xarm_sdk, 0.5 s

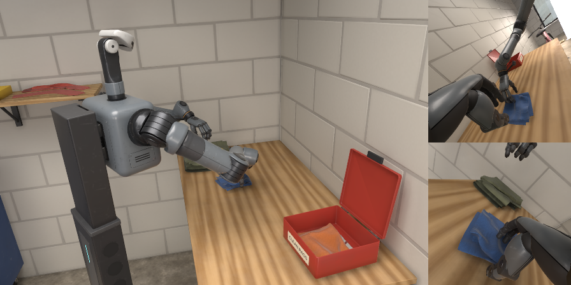R 602 -27 33, 3 9 -100, 44 89 9, 60, tips 17 8 124, 27 85 125, 6 85 125, -16 85 121. L 567 212 204, 5 -35 -94, -13 93 -35, 25, tips 17 -26 123, 25 -67 124, 6 -67 124, -14 -67 121. Base. Camera -415 -1124 844, 58 73 -37, 77 -64 -6
right.set_servo_cartesian([602.1, -27.0, 32.6, 174.9, -0.7, 153.6])
right.set_gripper_position(535)
right.move_thumb(16.6, 8.1, 123.7)
right.move_index(27.0, 85.0, 124.6)
right.move_middle(5.6, 84.9, 124.8)
right.move_ring(-16.0, 85.4, 121.3)
left.set_servo_cartesian([567.4, 211.7, 204.5, -159.4, -0.1, -171.8])
left.set_gripper_position(218)
left.move_thumb(17.4, -26.1, 123.3)
left.move_index(25.4, -67.3, 124.4)
left.move_middle(5.6, -67.2, 124.4)
left.move_ring(-14.4, -67.3, 121.3)
base.move(0.0, 0.0, 0.0)

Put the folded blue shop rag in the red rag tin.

right.set_servo_cartesian([602.7, -26.9, 17.5, 174.8, -0.6, 153.5])
right.set_gripper_position(532)
right.move_thumb(16.7, 7.7, 123.7)
right.move_index(27.1, 84.8, 124.6)
right.move_middle(5.6, 84.7, 124.8)
right.move_ring(-15.7, 85.7, 121.3)
left.set_servo_cartesian([567.4, 211.7, 204.4, -159.4, -0.1, -171.8])
left.set_gripper_position(220)
left.move_thumb(17.2, -25.7, 123.6)
left.move_index(25.1, -67.9, 124.5)
left.move_middle(5.6, -67.0, 124.3)
left.move_ring(-14.8, -67.3, 121.3)
